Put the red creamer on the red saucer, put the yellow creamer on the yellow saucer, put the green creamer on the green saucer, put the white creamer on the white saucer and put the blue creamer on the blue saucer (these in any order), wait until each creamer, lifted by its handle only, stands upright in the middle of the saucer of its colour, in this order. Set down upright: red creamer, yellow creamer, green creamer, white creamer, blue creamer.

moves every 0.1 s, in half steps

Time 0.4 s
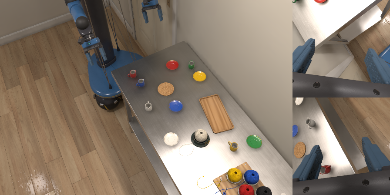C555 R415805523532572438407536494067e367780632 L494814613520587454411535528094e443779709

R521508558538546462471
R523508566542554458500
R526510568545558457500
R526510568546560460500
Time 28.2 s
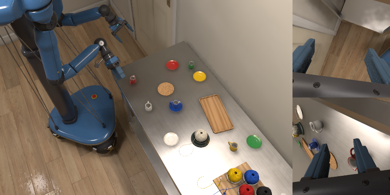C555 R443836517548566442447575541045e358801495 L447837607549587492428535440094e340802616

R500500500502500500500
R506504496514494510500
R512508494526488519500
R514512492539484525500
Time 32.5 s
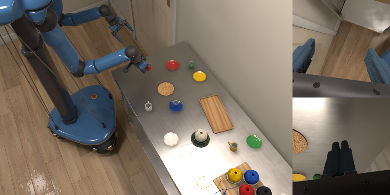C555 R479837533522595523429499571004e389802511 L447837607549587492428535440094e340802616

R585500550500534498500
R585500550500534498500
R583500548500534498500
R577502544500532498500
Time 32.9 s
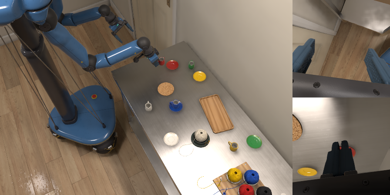C555 R498838544528595516450500587004e405797517 L447837607549587492428535440094e340802616

R567506539500528498500
R555512531502522500500
R545518525502518500500
R530522515500512498500
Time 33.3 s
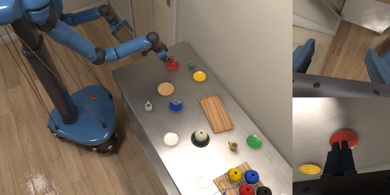C555 R510840552530595511467499594004e417790522 L447837607549587492428535440094e340802616

R516524508500506498500
hold
R500504500
hold
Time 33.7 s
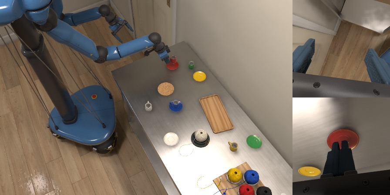C555 R513843553531595510470499595004e418789523 L447837607549587492428535440094e340802616

hold
R496514500
R494530500498502500500
R494534502
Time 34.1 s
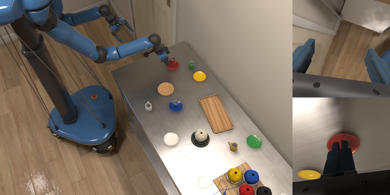C555 R512847553531595510470500595004e418790523 L447837607549587492428535440094e340802616

R496528502
R498520500
R500514498500500500526
R500508498
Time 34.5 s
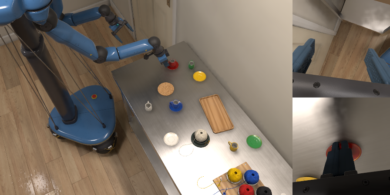C555 R511852553531595509470500596004e417790523 L447837607549587492428535440094e340802616

R500502500
hold
hold
hold
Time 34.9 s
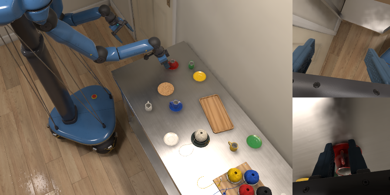C555 R511853553531595509470500596030e418790523 L447837607549587492428535440094e340802616

hold
hold
R490470494500502500515
R478444482500508502500
R463442451502534508500
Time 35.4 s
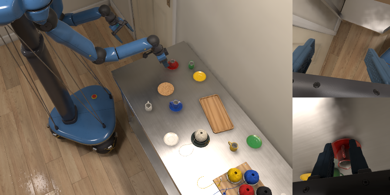C555 R509846552531595509473500596030e415791522 L447837607549587492428535440094e340802616

R452452421502562514500
R448472403500578516500
R452492393500588514500
R454502391498592510500
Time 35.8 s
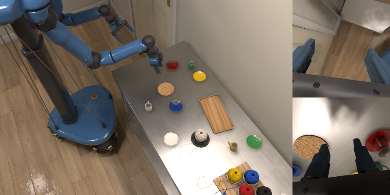C555 R499839532522597495528498596045e409795517 L447837607549587492428535440094e340802616

R456504393494590506500
R456504397490588502500
R458502401490584500500
R462502409490576496500
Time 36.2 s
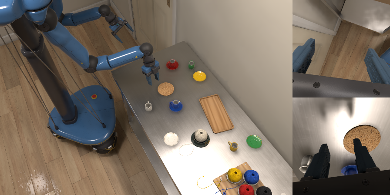C555 R490840509511597479581503558045e405797512 L447837607549587492428535440094e340802616

R466502421488568494500
R471502433488558494500
R475500445490546494500
R481500456492536496500
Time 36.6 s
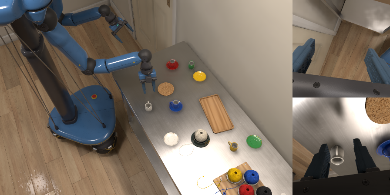C555 R484841495505595469598502521045e402798510 L447837607549587492428535440094e340802616

R485500468494526496500
R494500484496514498500
R498500494
hold
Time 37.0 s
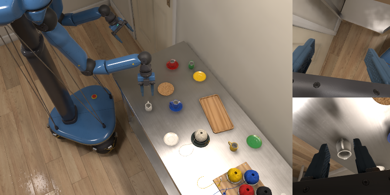C555 R482841489501594465600500504045e402798509 L447837607549587492428535440094e340802616

hold
R500520492500498500477
R500542482
R500546480500498498500
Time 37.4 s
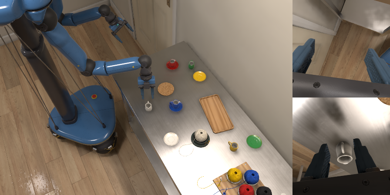C555 R482847486501594465600500505040e401798508 L447837607549587492428535440094e340802616

R500542484
R500534488
R500524490
R500512494
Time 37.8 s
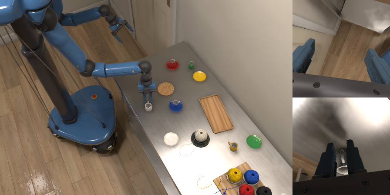C555 R482853484502594465600500505022e400799508 L447837607549587492428535440094e340802616

hold
hold
R498500500500500500478
hold
hold
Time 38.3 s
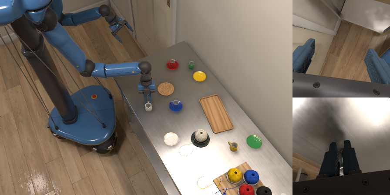C555 R481854484502594465600500505006e400799507 L447837607549587492428535440094e340802616

hold
hold
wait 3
R502470498500498500500
R504442492500496500500
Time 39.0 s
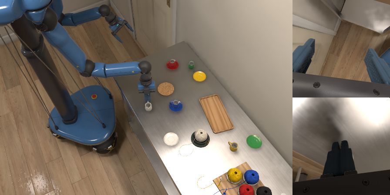C555 R482851484503594465600499506004e400799507 L447837607549587492428535440094e340802616

R513432470500484500500
R525436443500470500500
R532454421500462502500
R538476409498454500500
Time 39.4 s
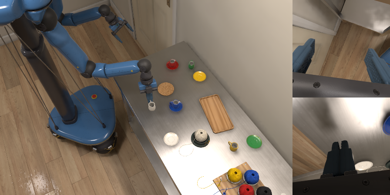C555 R486839475508594466598499522004e404797504 L447837607549586492428535440094e340802616

R540492403498452500500
R542498403498452500500
R540498407500450500500
R538500409500452500500
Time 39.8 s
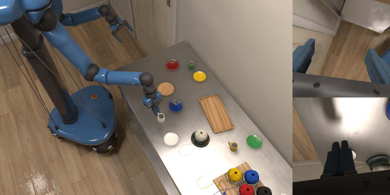C555 R496837451520594472580500560004e410794495 L447837607549587492428535440094e340802616

R534502415500456498500
R530506425500460498500
R527512439498466498500
R521518452498474500500
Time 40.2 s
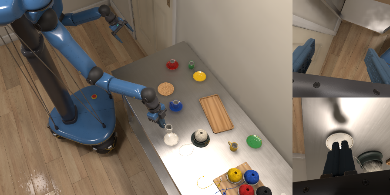C555 R503839434529594479558500581004e416788485 L447837607549587492428535440094e340802616

R513524468500482500500
R508524484500490500500
R502514494
R500504500
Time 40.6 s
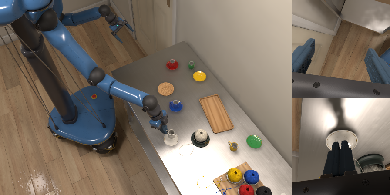C555 R505843430530594482551501586004e419785481 L447837607549587492428535440094e340802616

hold
hold
R498514500500500498500
R498530498
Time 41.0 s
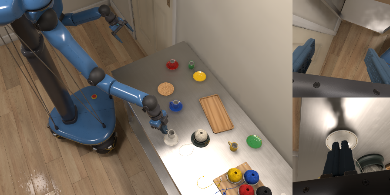C555 R505845430530593482551500586004e419785481 L447837607549587492428535440094e340802616

R496534498
R498528500
R498522502
R500514502502500500526
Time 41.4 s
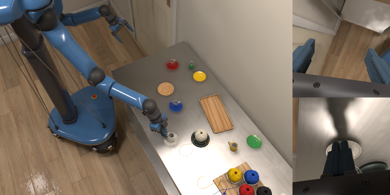C555 R505852429531593482551500586004e419785481 L447837607549587492428535440094e340802616

R500508500
hold
hold
hold
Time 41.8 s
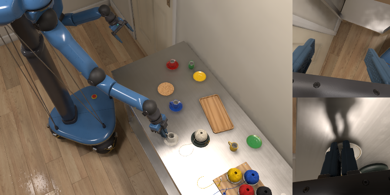C555 R505853429531594483551499586017e419785480 L447837607549587492428535440094e340802616

hold
hold
hold
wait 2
R492476506500498500515
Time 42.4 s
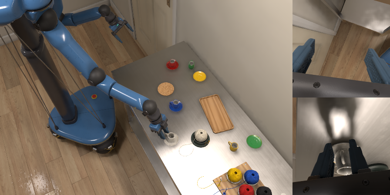C555 R505852429531594483551499586030e419785480 L447837607549587492428535440094e340802616

R486450512500494500500
R483438524500474502500
R483434534500452504500
R487444538502440504500
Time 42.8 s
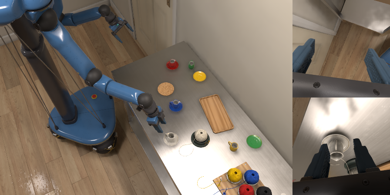C555 R501838435533594490528500596045e414789483 L447837607549587492428535440094e340802616

R495458536502436504500
R499472532500440502500
R499476526500448498500
R498480522502456498500
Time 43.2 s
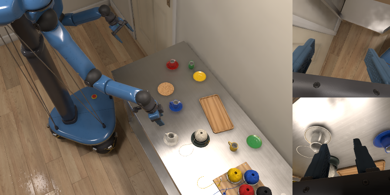C555 R500832442534594505485500599045e414788482 L447837607549587492428535440094e340802616

R498484518500464498500
R500488516500470496500
R500490512502476496500
R500494506500488498500
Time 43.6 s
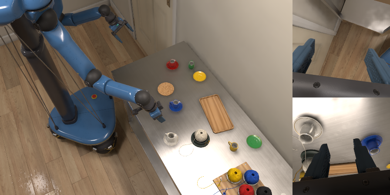C555 R500829445534593512465501594045e414788481 L447837607549587492428535440094e340802616

hold
hold
hold
B500499502
B498496506
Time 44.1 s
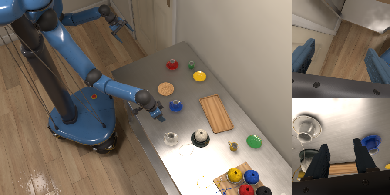C555 R501829445534593512464501593045e414788481 L447837607549587492428535440094e340802616

B496491513
B495486520
B493482526
B492478532
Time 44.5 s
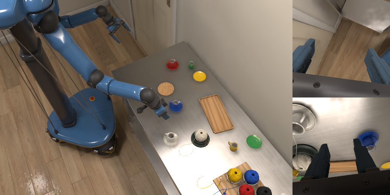C555 R507829450533593514458501591045e417788479 L442837607550587495433535435094e335802610

B490474539
B489470544
B488466549
B488463554
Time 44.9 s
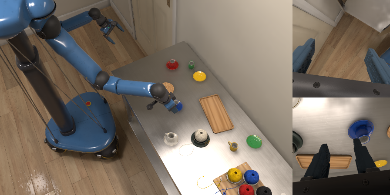C555 R518829459531593519445501584045e425788476 L431837606550586502443535426094e326802594

B486461558
B485458562
B485455565
B485454567
